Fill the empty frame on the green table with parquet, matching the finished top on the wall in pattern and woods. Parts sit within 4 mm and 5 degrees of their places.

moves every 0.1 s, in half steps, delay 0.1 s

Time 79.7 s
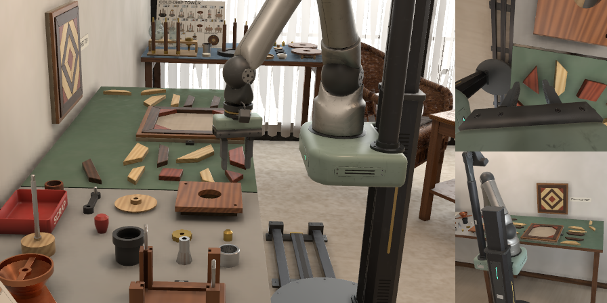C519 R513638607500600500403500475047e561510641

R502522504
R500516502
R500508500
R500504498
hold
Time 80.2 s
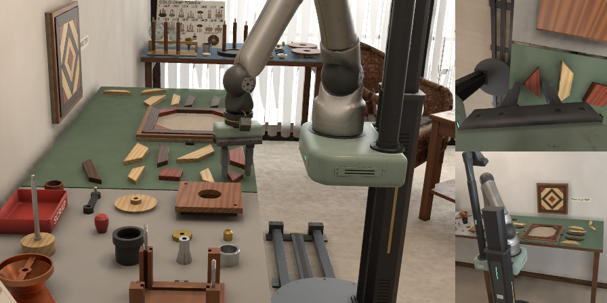C519 R513641608500600500403500475047e559511639

R500500500500500500460
R500498500500500500460
R500500500500500500464
hold
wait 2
R500482500
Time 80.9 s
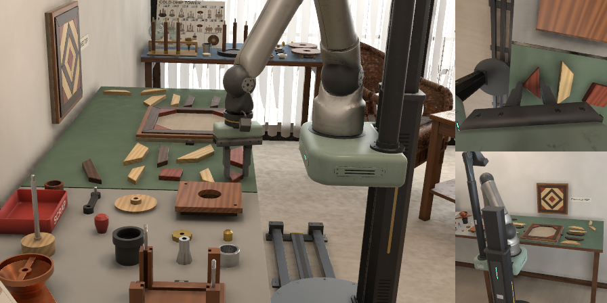C519 R513641607500600500403500475036e559511639

R500462502
R499456512500502500500
R496460526500508500500
R494476550500518500500
R491490576500526500500
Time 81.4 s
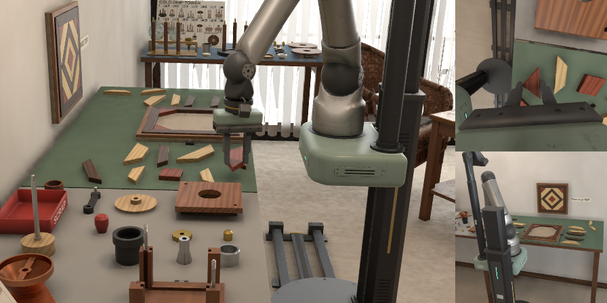C519 R512632612500600499402500479036e564506648

R489496599500534500500
R488494615502540500500
R486496619502544500500
R486500621500544500500
R487502621500544500500
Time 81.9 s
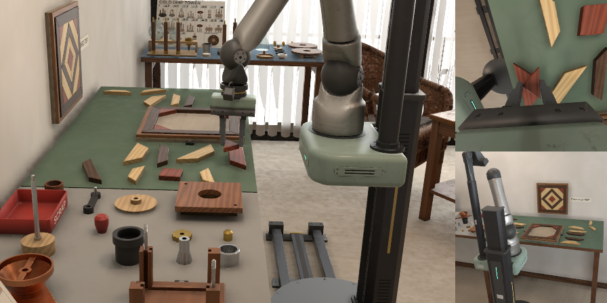C519 R509630641500600499401500515036e564502661

R487504621502544500500
R486506621502544498500
R486506619502544498500
R489508609502538500500
R490508595500534502500
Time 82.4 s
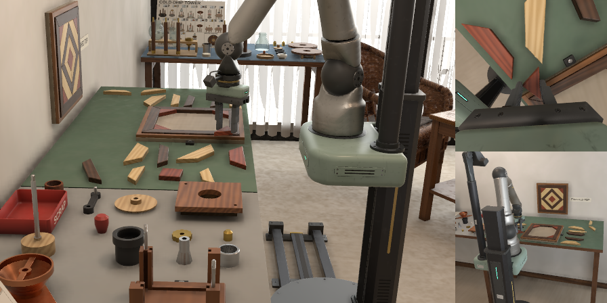C519 R505632674500600500416500554036e560502668

R492508574500526500500
R494506552502518500500
R496502528502510500500
R497500514
hold
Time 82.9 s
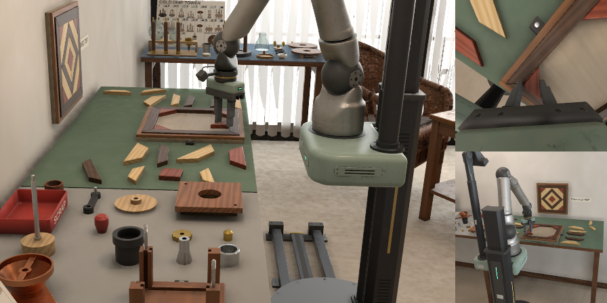C519 R504633690500600500428500569036e555503670

R500502500500500500500
hold
R500500500
hold
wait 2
R500504500498500498500
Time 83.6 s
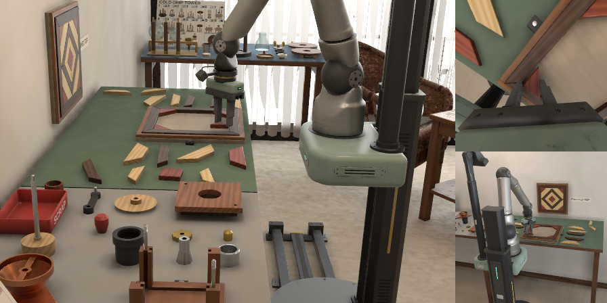C519 R504633690500600500428500569036e555503670

R500508500494500495500
R500510502493500493500
R500510502493500491500
R500512498493500491500
R502510498494500495500
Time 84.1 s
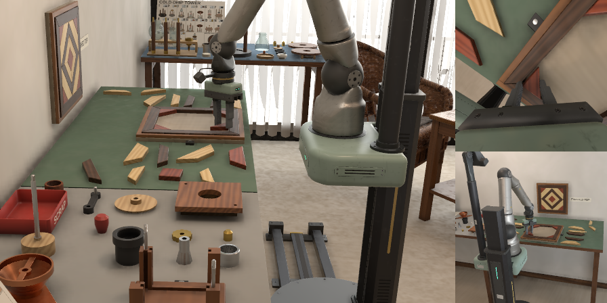C519 R504636690506600494428509569036e549505670

R504508496496500498500
R502506496
R500504498500500498510
R500500500500500500506
hold
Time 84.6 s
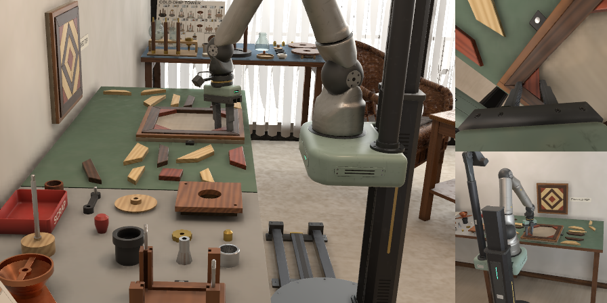C519 R504637689508599492428511568046e547506670

hold
hold
hold
R500488500502500500500
R500476498504500502508
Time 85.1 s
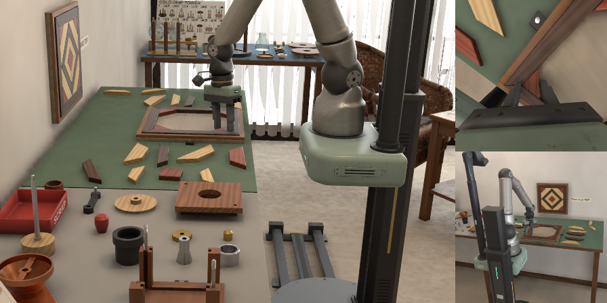C519 R504635690507600493428510569044e548505670

R499472490504500504500
R494474479504498504500
R485484461504496504500
R479494440502494504500
R473498421502490502500
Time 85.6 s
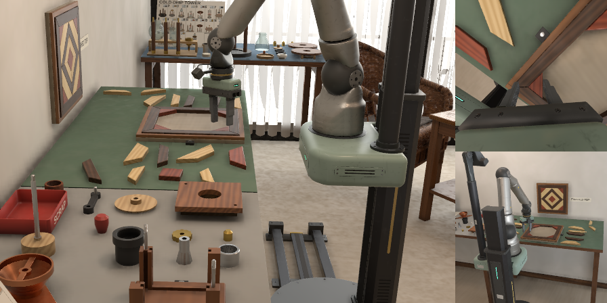C519 R501631679503600496425505566050e555503668

R468498409504488502500
R466502403504488504500e496512449
R468508403504490504500
R470512411502490504500
R473514423500492502500
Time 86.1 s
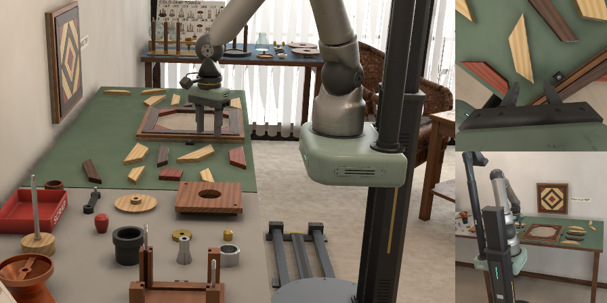C519 R492633653500600500419500558050e553507655

R481512442500494502500
R487510461500494502500
R492506477
R495504490
R498500496
